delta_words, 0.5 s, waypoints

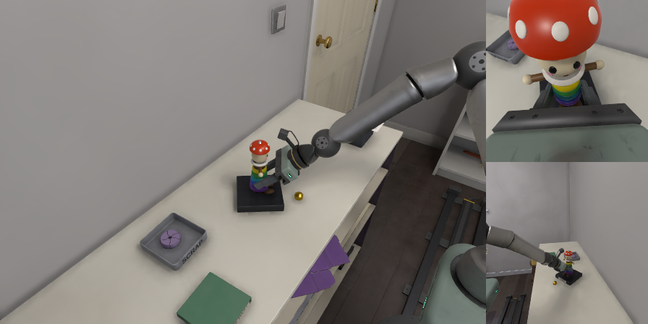R 37 627 704, -78 62 9, 11 0 99, 52. Camera 701, -1 63 78, 100 2 0

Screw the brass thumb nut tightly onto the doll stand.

R right 2 tipaway 0 open 26
